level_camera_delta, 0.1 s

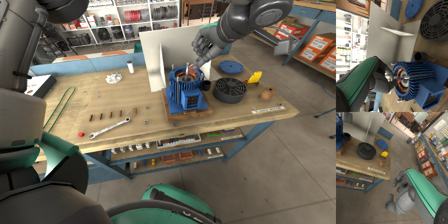R 425 136 97, 0 100 1, 19 -1 98, 11, tips 18 29 106, 17 66 108, 7 43 74, -10 40 66, -22 39 60. L 83 197 360, -54 84 11, -22 -1 -97, 0, tips 15 -38 124, 16 -58 125, 7 -45 62, -10 -42 56, -22 -42 51. Base. Head 21 43. Camera 411, -4 77 63, 100 5 0

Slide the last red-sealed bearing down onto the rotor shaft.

R500500500500500500501t500499500i500500499m500500500r500500500l501500499 L498481499500500500500t501486495i502514495r500500500l501501500 B500500500
